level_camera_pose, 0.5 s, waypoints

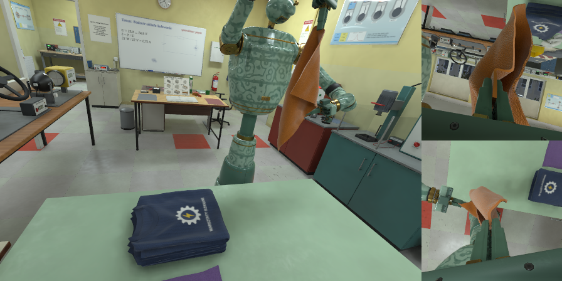R 421 -153 865, 5 98 -17, -77 -7 -63, 3. L 519 207 931, -93 35 -8, 9 1 -100, 3. Base. Camera 1459, 5 41 91, 99 -13 0
R605462466505598483423493437003 L630552483407535492509501400003 B500500500

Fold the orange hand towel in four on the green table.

R598464466505599483406499467000 L637542485417554490513501401000
